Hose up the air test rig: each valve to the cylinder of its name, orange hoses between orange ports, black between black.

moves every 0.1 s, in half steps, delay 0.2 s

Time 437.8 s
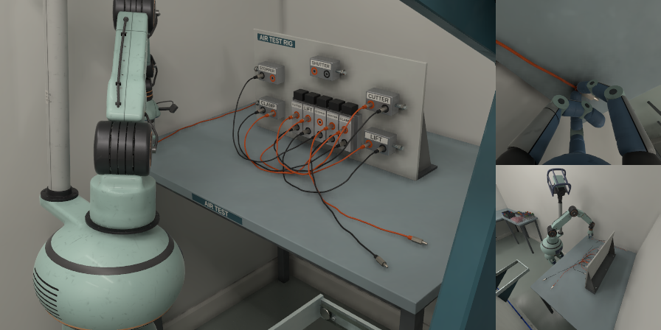C525 R412689701499600497458496409015t500528601i509502643m491501643e428573637

hold
hold
R500502500510500496500
R500502497517500491500
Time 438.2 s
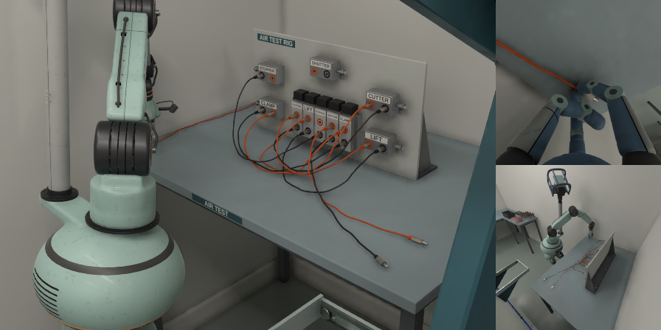C525 R412689701499600497458496409014t500527599i509502643m491501643e428573637

R498502496520500491500
R498502496520500491500
hold
R499498499504500498500
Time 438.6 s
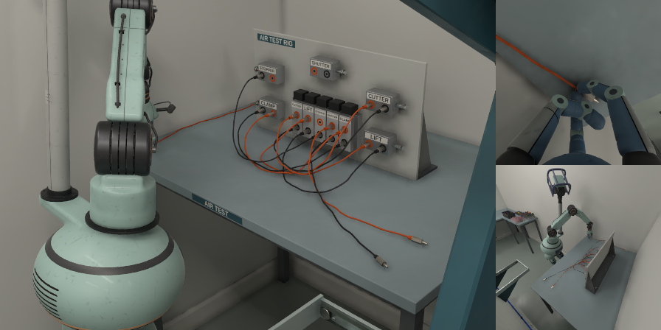C525 R412690701505599511458512410014t500527600i508502643m491501643e426569633

R499488501
R500478500
R500470500
R500466500
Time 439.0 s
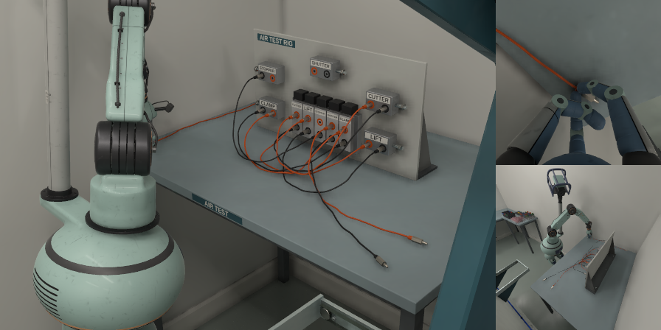C525 R412687701506599513458514410014t500527599i508502643m491501643e426567631

R500462500
R500462500
R500476500
hold
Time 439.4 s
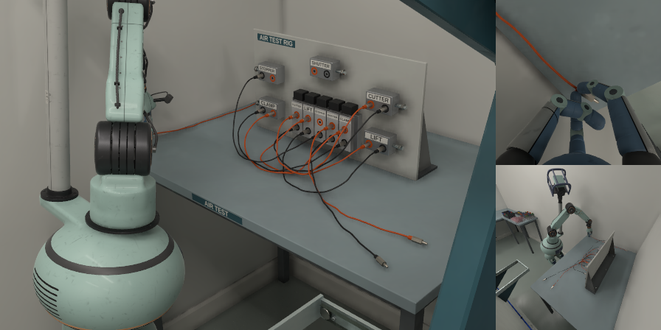C525 R412679701506599513458514410014t500527600i508502643m491501643e427563628

hold
R491484492
R483464481
R475448471497502503500
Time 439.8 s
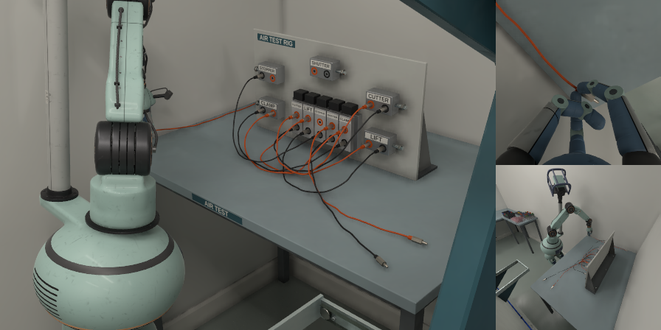C525 R411677701506599512458514410014t500527600i508502643m491501643e427562626

R472440465492506506500
R475436462489508509500
R476430458488508513500
R481430454486508514500
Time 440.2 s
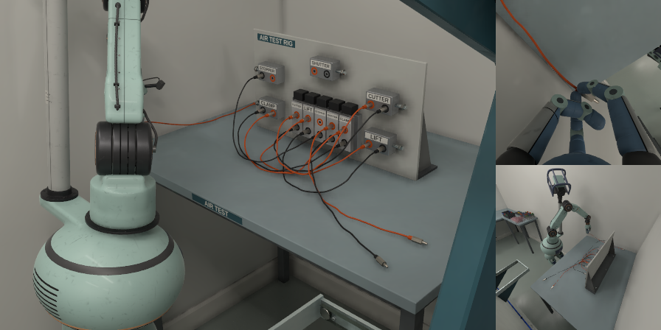C525 R406664693502600508454508411014t500527599i508502643m491501643e427555618

R482428452486510514500
R485428452486510514500
R488428452485510516500
R492430451485512516500
